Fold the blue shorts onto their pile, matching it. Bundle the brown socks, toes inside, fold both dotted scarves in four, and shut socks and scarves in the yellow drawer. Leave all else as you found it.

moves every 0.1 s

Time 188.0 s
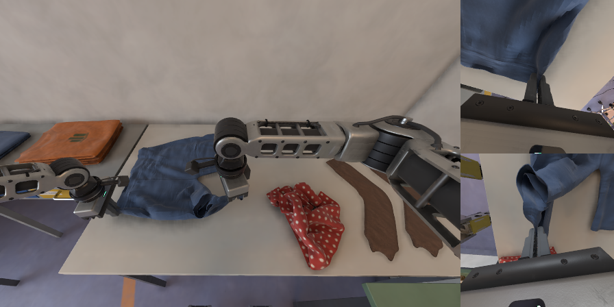C546 R501602306500600501471499596004e574549302 L406630307500600500514500401005e375534256 E500546

R498485494500517499500 L499499498
R498488493499518499500 L499499498
R499491493500518500500
R500495493500518500500 L499500498
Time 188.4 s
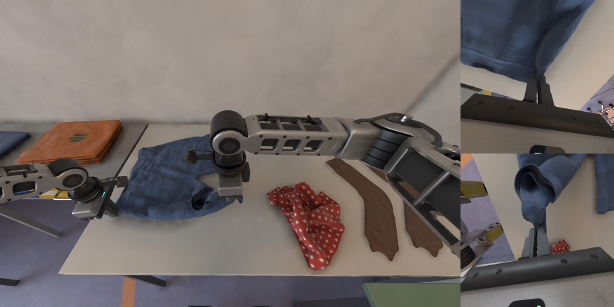C546 R501597303500600500497500600004e572548303 L405630306500600500514500401005e375534255 E500546

R500498493500518500500
R500500492500518500500 L499500498
R500502492500518500500 L499500498
R501503492500519500500 L499500498
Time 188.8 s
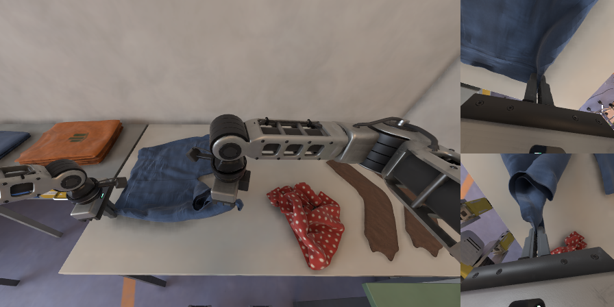C546 R501597300500600500524500597004e572549302 L405630305500600500514500401005e375534254 E500546

R501504491500519500500e501503499 L499500498
R501504491500519500500 L499500498
R501505491500519500500 L499500497
R501506491500519500500
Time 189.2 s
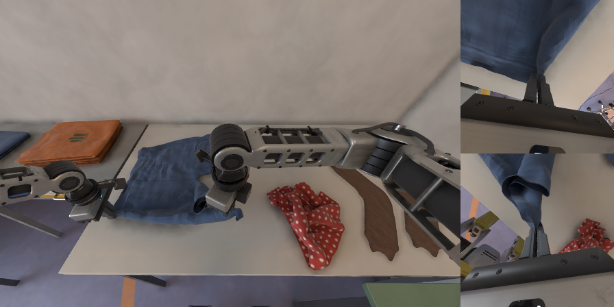C546 R501599297500600500547500588004e572552302 L405630304500600500514500401005e374534253 E500546

R501507492500518500500 L499500498
R502507492500518500500 L499500498
R502507493500519500500 L499500497
R502508494500518500500
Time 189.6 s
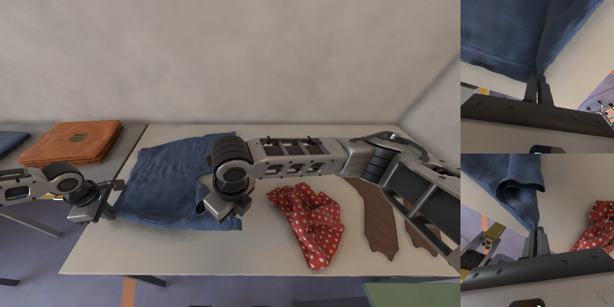C546 R502603293500600500572500570004e573555300 L404630303500600500514500401005e374534252 E500546

R502509495500517500500 L499500498
R502510494500516500500 L499500498
R503512495500515500500 L499500498
R504515495500515500500 L499500498
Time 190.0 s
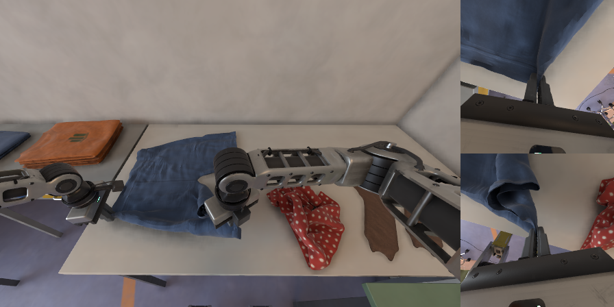C546 R503608291500600500586500551004e574560298 L404630302500600500514500401005e374534252 E500546

R504516495500515500500 L499500498
R504518495500515500500 L499500498
R504519496500515500500 L499500498
R505521497500515500500 L499500497
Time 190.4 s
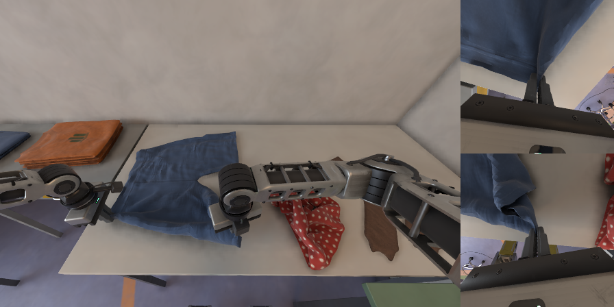C546 R504616289500600500595500531004e576565295 L404630302500600500514500401005e374534251 E500546

R505521497500515500500
R505520497500513500500 L499501498
R504517498500511500500
R503512499500508500500 L499500499
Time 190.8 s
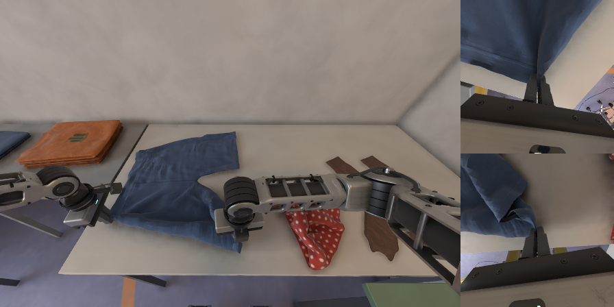C546 R506624288500600500599500513004e578570291 L403630301500600500514500401005e373534250 E500546

R502508499500506500500 L499500499
R501504499
hold
R501500500
hold
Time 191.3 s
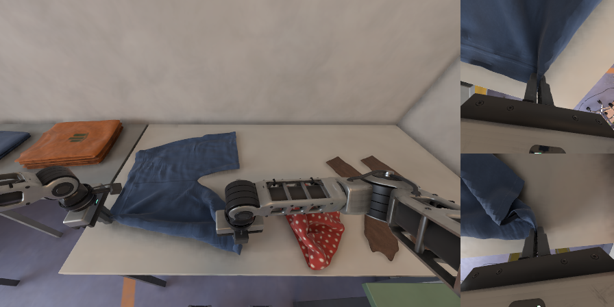C546 R507625287500600500600500509004e579572290 L403630301500600500514500401005e373534250 E500546

R500500500
R500502499
R500505497500501500500e499499500
R501508495500502500500
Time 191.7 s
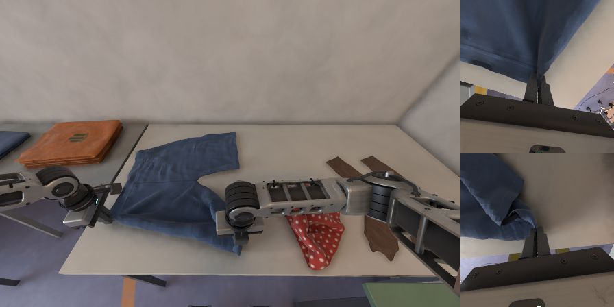C546 R507627287500600500600500509004e579572290 L403631301500600500514500401005e373534250 E500546

R501510495500502500500
R502511495500503499500
R503510495500503499510
R503507496500502500504
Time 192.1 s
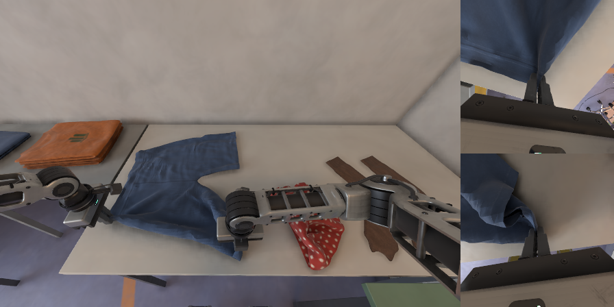C546 R507631285501600500600500506004e579574288 L403631301500600500514500401005e373534250 E500546

R504503498500502500511
R504500500
R505500500500500500523
R507500500
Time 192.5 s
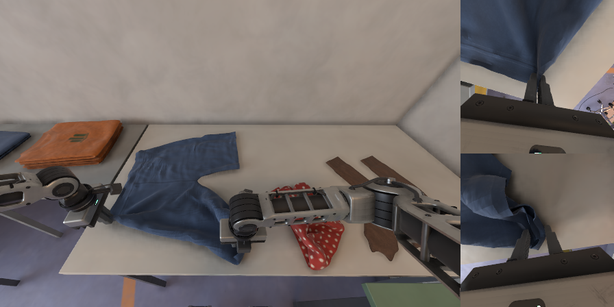C546 R509632284501600500600499504031e581574287 L403631301500600500514500401005e373534250 E500546

R508500500500500500505
R509500500
R510500500
R512500500
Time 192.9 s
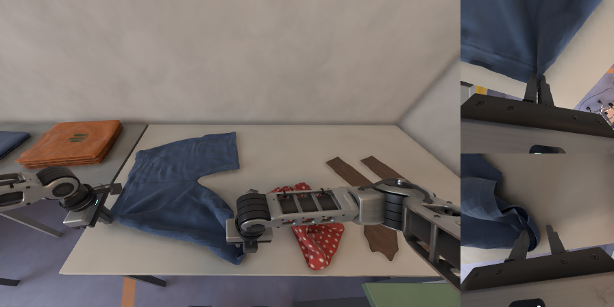C546 R513632284500600500600500504036e585573286 L403631301500600500514500401005e373534250 E500546

R514500499
R515499499
R515499499
R512500499
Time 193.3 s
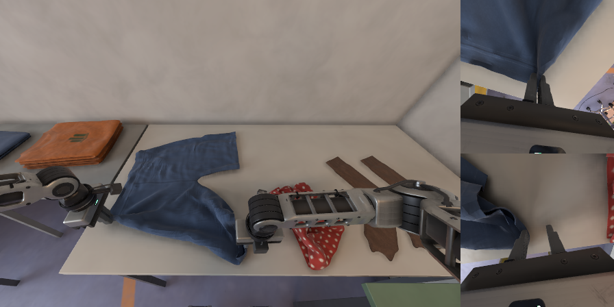C546 R519632284500600500600500504036e591571283 L403631301500600500514500401005e373534250 E500546

R508500499500499500503
R504497499500494500500
R501494499500488500503
R499490499500485500500
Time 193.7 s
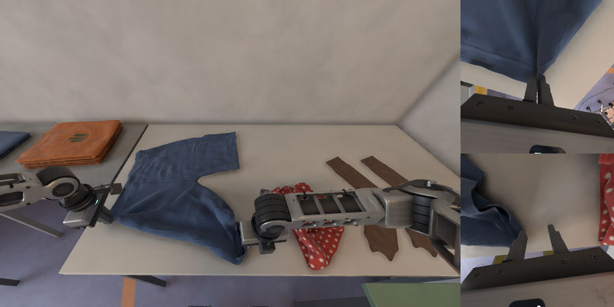C546 R522630283500600500599500513042e594570283 L403631301500600500514500401005e373534250 E500546

R498486499500484500503e497489510
R497483499500484500500
R497482499500484500503
R496482498500484500500
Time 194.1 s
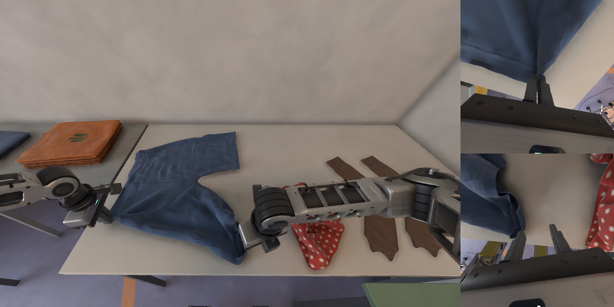C546 R521624283500600500593500536048e593565287 L403631301500600500514500401005e373534250 E500546

R496484499500485500500
R496488499500485500500
R497492499500484500503
R497495499500484500500
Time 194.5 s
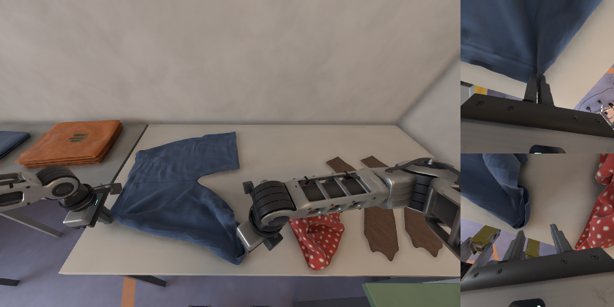C546 R519618282500600500582500557051e591562290 L403631301500600500514500401005e373534250 E500546

R496496499500485500500
R496496499500485500500
R496497499500485500500
R496497499500485500500
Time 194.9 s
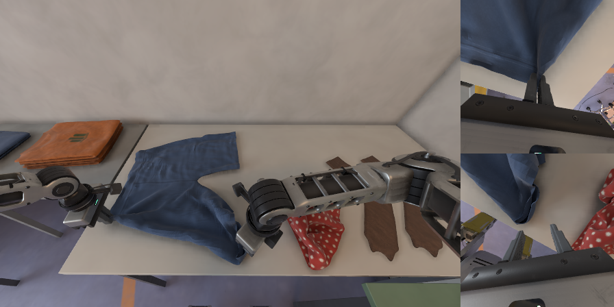C546 R517616282500600500567500574051e589560292 L403631301500600500514500401005e373534250 E500546

R496497499500484499503
R496498499500484500500
R495498499499485500500
R495498500500485500500e493493506
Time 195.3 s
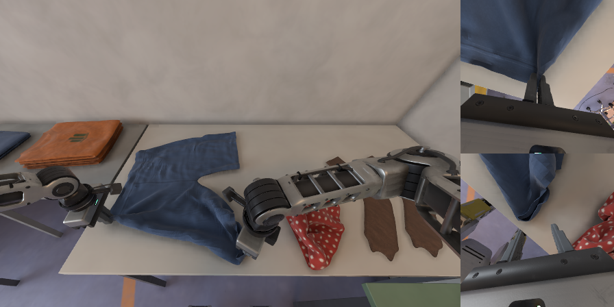C546 R516616282500600500550500587054e587558294 L403631301500600500514500401005e373534250 E500546

R495498500500485500500
R495498499500485500500
R495498500500485500503
R494499500500484500500
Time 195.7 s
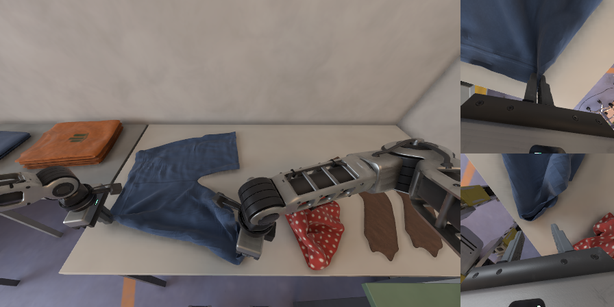C546 R513615282500600500526500597055e584556297 L403631301500600500514500401005e373534250 E500546

R494500499500485500500
R495500499500487500500
R496499500500489500500
R496499500500492500500
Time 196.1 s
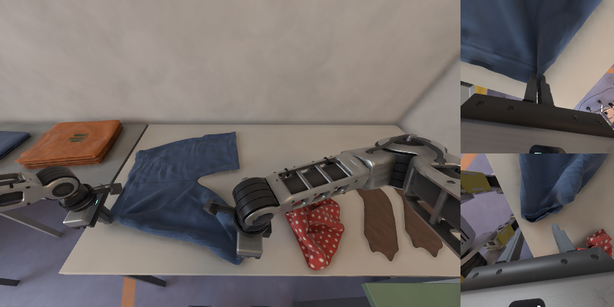C546 R511614281500600500506500600057e581555298 L403631301500600500514500401005e373534250 E500546

R497500500500495500500
R499500500500497500500
R500500500
hold
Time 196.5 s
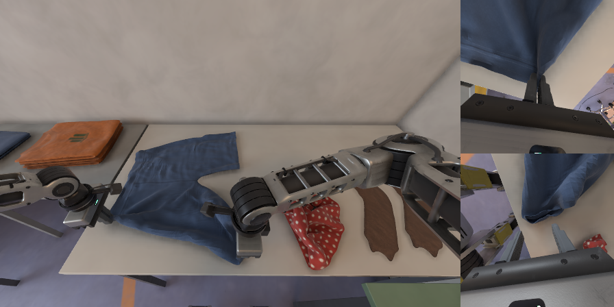C546 R510614281500600500501500600057e580554299 L403631301500600500514500401005e373534250 E500546

hold
R497502501500502500500
R493505501500504500497
R487508502500506500500
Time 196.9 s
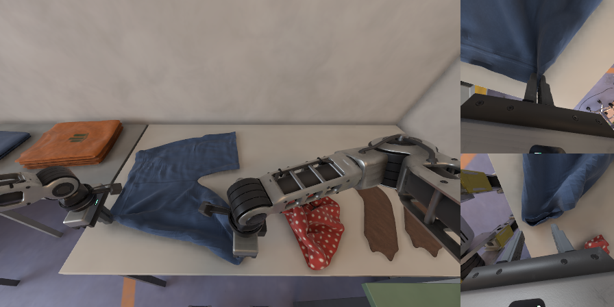C546 R508616282500600500505500600054e579555299 L403631301500600500514500401005e373534250 E500546

R484510504500508500497
R482512505500509500500
R483514504500510500497
R486514503500511500500
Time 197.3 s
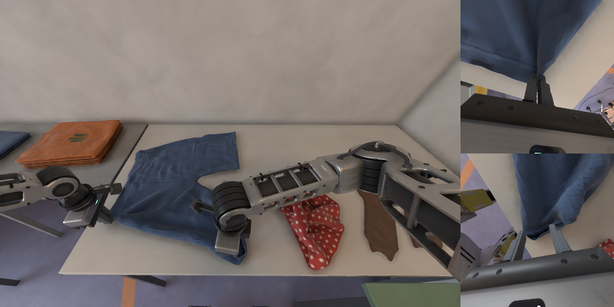C546 R501621283501600500519500598048e572560299 L403631301500600500514500401005e373534250 E500546

R489514502500511500500
R493514501501509501500
R497515500500506501500
R499516500500503500500
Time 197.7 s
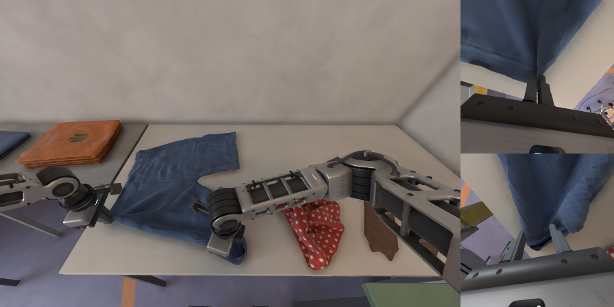C546 R499628284500600500530500595048e569564297 L403631301500600500514500401005e373534250 E500546

R500517499500501500497
R500515499500500500497
R501512499
R501507499
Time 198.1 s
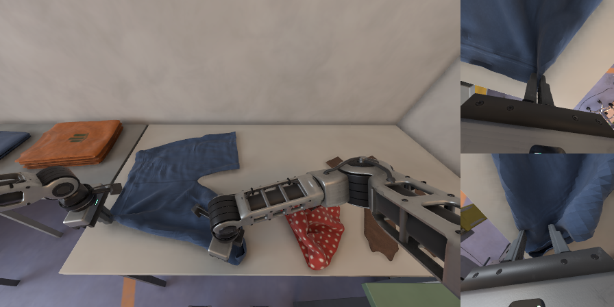C546 R499633284501600500531500595045e569567296 L403631301500600500514500401005e373534250 E500546

R502503498
R505501498e504497501
R509501498
R512500498
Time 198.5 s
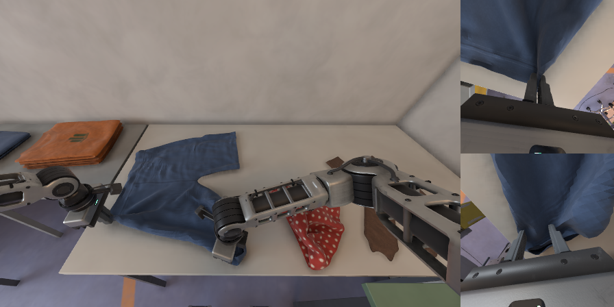C546 R501634283500600500531500595045e571567295 L403631301500600500514500401005e373534250 E500546

R513500497
R515500497
R516500497
R516500497
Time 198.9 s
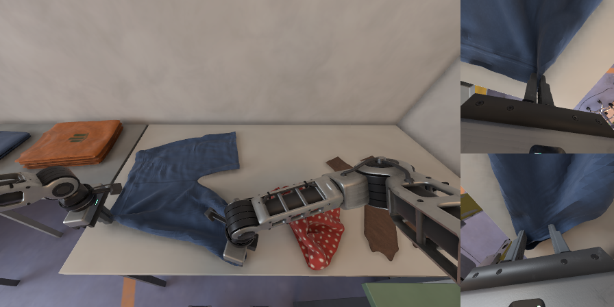C546 R508634281500600500531500595045e577566294 L403631301500600500514500401005e373534250 E500546

R515500497
R516500497
R518500497
R520500497
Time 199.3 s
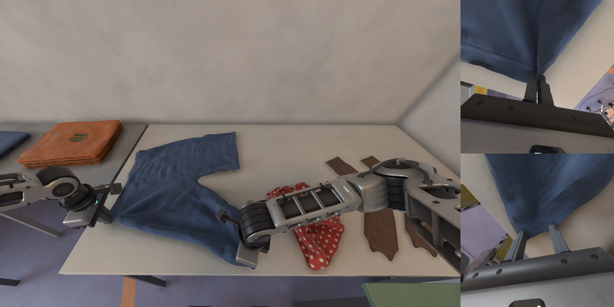C546 R514634280500600500531500595045e584565292 L403631301500600500514500401005e373534250 E500546

R520500497
R518500497
R516500497500500500503
R511499498
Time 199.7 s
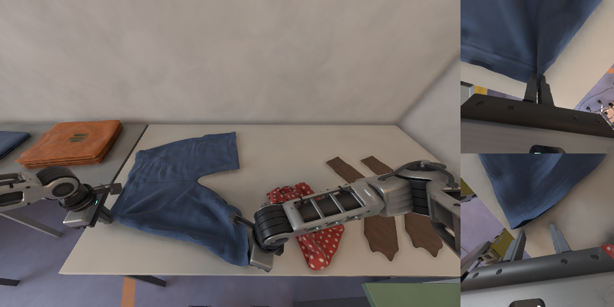C546 R523634279500600500531500595048e592563289 L403631301500600500514500401005e373534250 E500546

R505498499
R500494500
R498490500500500500505
R497486501e497492506
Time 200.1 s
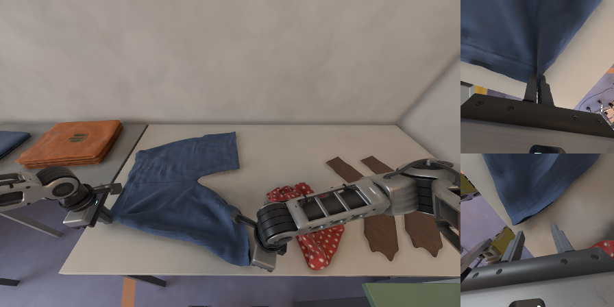C546 R523631279500600500530500595053e593562289 L403631301500600500514500401005e373534250 E500546

R496484502
R495485501
R494487500500500500504
R494491500
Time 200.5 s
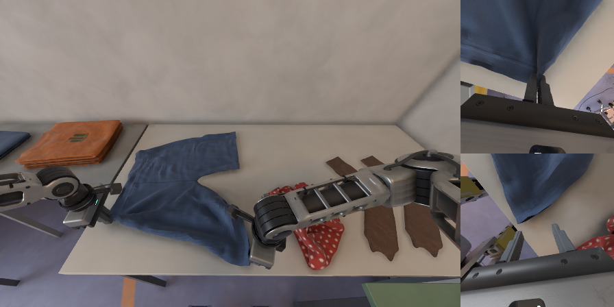C546 R521625279500600500530500595057e591559292 L403631301500600500514500401005e373534250 E500546

R492494500
R488496500
R485497500
R483498499
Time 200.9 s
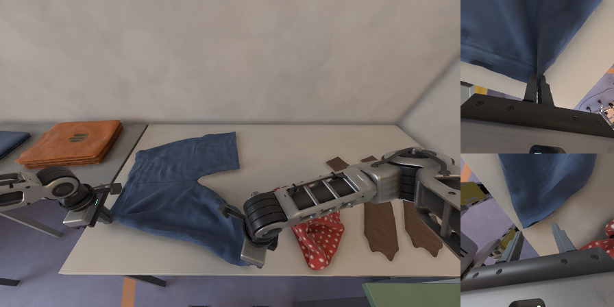C546 R515623279500600500530500595057e586559294 L403631301500600500514500401005e373534250 E500546

R481499498
R481499499
R483499499
R487500499
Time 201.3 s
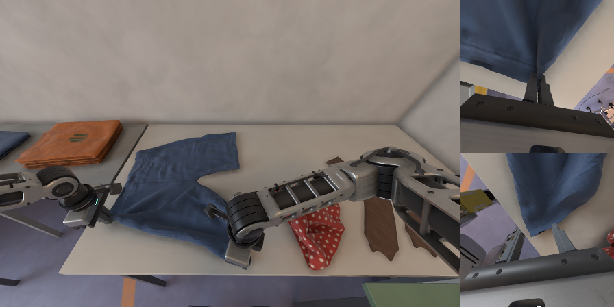C546 R508623278500600500530500595057e578561296 L403631301500600500514500401005e373534250 E500546

R491500499
hold
R499500500
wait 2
R501501499500499500500
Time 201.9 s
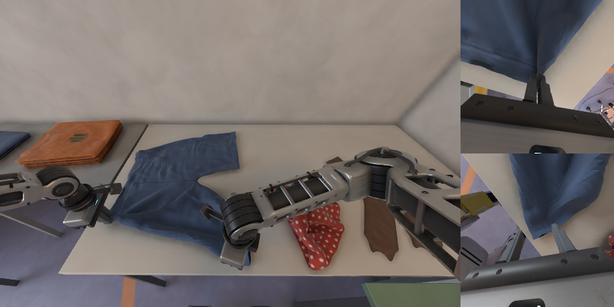C546 R506623278500600500531500595057e575562297 L403631301500600500514500401005e373534250 E500546

R502504497500497500500
R503507496500495500500
R504509495500494500500
R504511495500493500500
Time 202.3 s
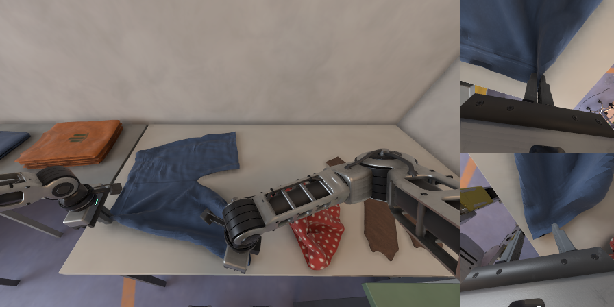C546 R507625277500600500524500597057e576563296 L403631301500600500514500401005e373534250 E500546

R504513495500492500500
R503514496500491500500
R502514498500492500500
R501513499
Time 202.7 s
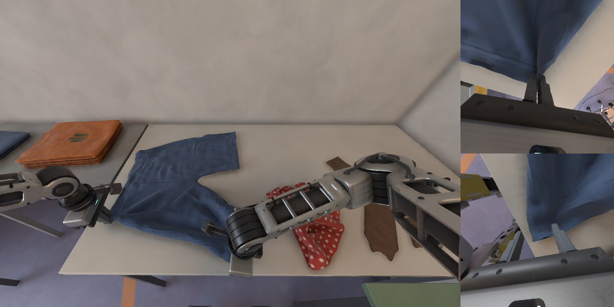C546 R509631275500600500512500599057e577564295 L403631301500600500514500401005e373534250 E500546

R500511500500499500500
R500508500
R500506500
hold
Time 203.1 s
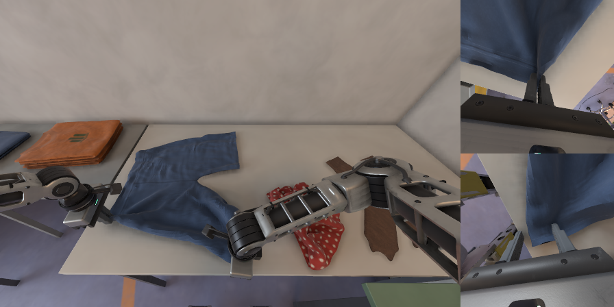C546 R509635275500600500511500599057e576566294 L403631301500600500514500401005e373534250 E500546

hold
hold
R500501500500500500493
hold
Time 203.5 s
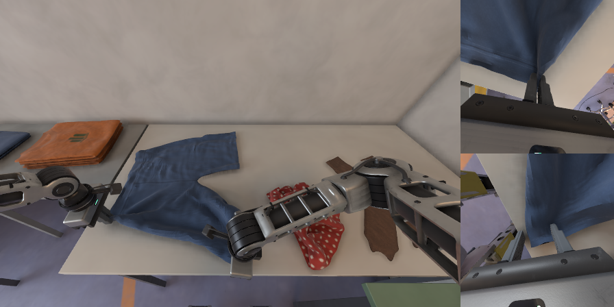C546 R509635275500600501511499599050e576566294 L403631301500600500514500401005e373534250 E500546

hold
hold
R500501499499500500492
hold
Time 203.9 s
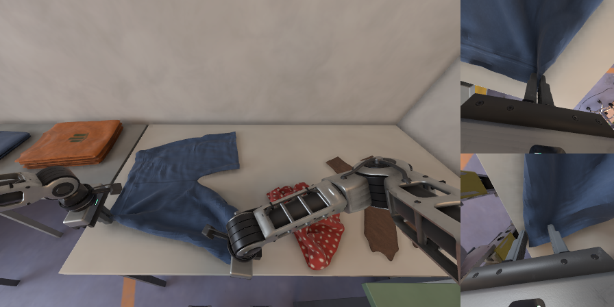C546 R509635275500600500511500599042e576566294 L403631301500600500514500401005e373534250 E500546

R500501499500500500497
hold
hold
hold
R500500500499500500492
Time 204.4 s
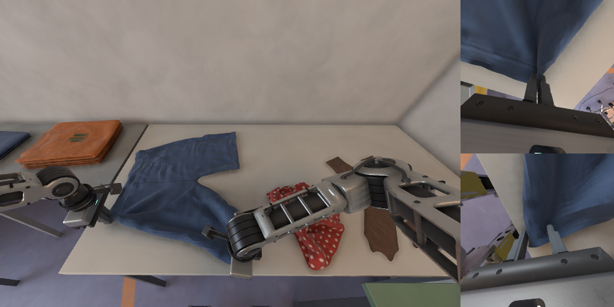C546 R509635275500600501511499599039e576566294 L403631301500600500514500401005e373534250 E500546

hold
hold
hold
R500501499500500500492
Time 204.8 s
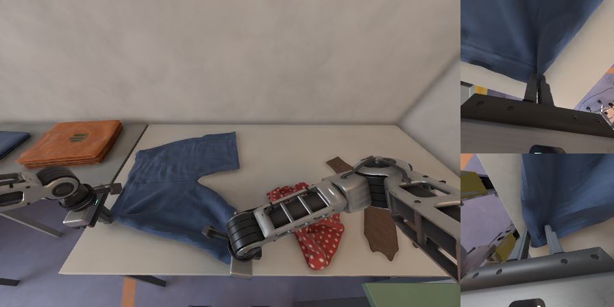C546 R508635275500600500511500599031e576566294 L403631301500600500514500401005e373534250 E500546

hold
hold
hold
R500500500500500500491
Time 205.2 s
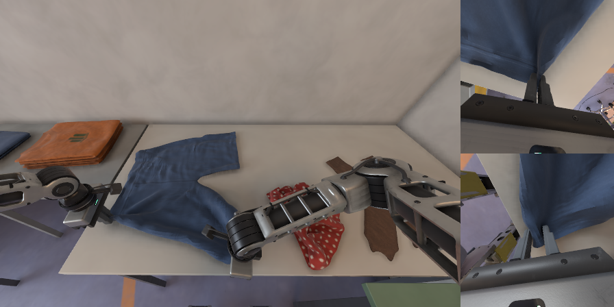C546 R508635275500600501511499599015e576566294 L403631301500600500514500401005e373534250 E500546

hold
hold
hold
R500501500499500500494
hold
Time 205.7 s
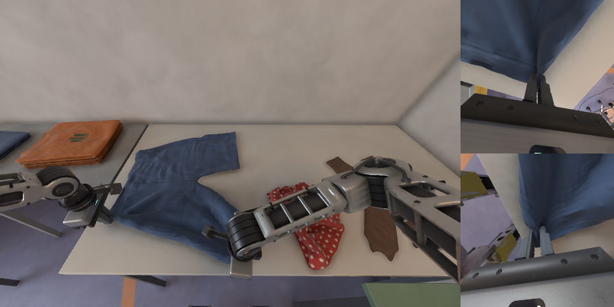C546 R508635275500600500511500599012e576566294 L403631301500600500514500401005e373534250 E500546

R500501500500500500500
hold
R500501500500500500494
hold
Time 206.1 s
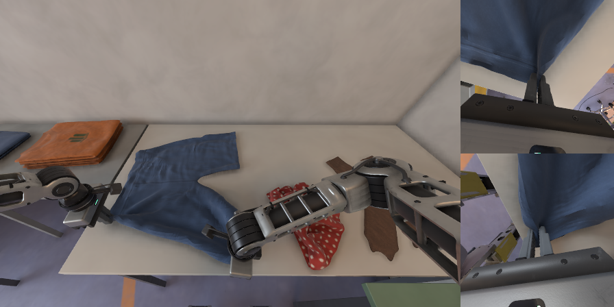C546 R508635275500600500511500599009e576566294 L403631301500600500514500401005e373534250 E500546

R501501500500500500495
R501501500500500500495
R500501499500500500495
Re498498502
hold
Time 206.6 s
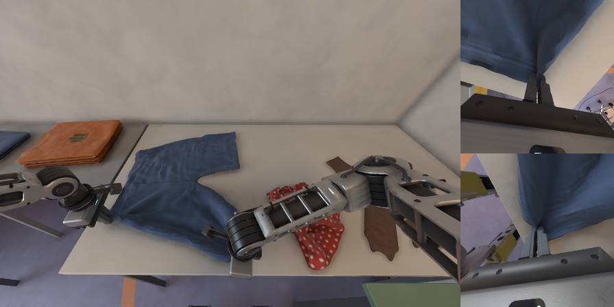C546 R508635275500600501511499599004e576565295 L403630301500600500514500401005e373534250 E500546

hold
hold
R501497500500500500490 L500498501
R501492500 L499495502500501500500
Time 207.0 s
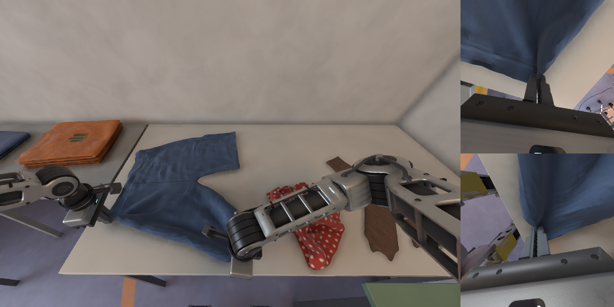C546 R509634275500600501511499599004e576565295 L403630301500600500514500401005e373534250 E500546

R500484501 L499492503
R500478502 L500490504500501500500
R501475503 L500488504500502500500
R501473503 L500487505
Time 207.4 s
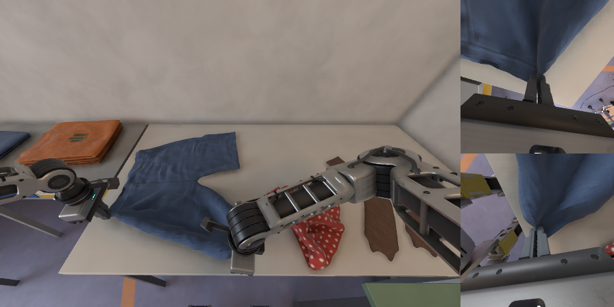C546 R509626276500600501511499599004e577561297 L403626302500600500512500401005e373533249 E500546

R500472503 L499486505500502500500
R500472504499499500500 L499486505
R500473504499497500500 L500486505500502500500
R500473505500497499500 L500487506500502500500
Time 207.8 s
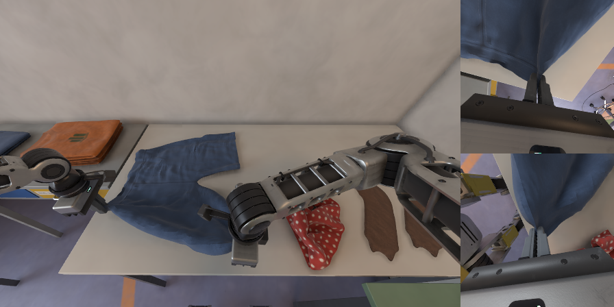C546 R509612278500600500508500600004e578555299 L403619305500600500509500400005e373532248 E500546

R500473506500497499500 L499487505500502500500
R500473506500497500500 L499487505500502500500
R500473507500497500500 L500486505500502500500
R500473508500497500500 L500486505
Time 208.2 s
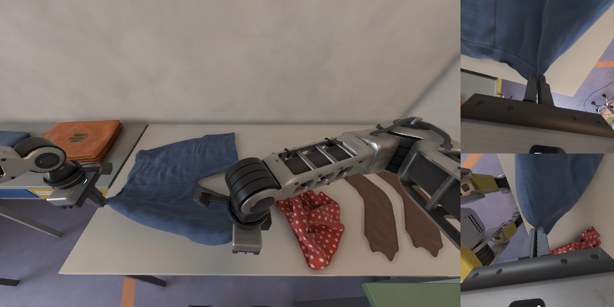C546 R509602280500600500505500600004e578548301 L403614307500600500507500400005e373531247 E500546

R500476508500497500500 L499488505500502500500
R500480507500498500500 L499490504
R500486505e500487502 L500493503
R500491503500499500500 L500495502500501500500
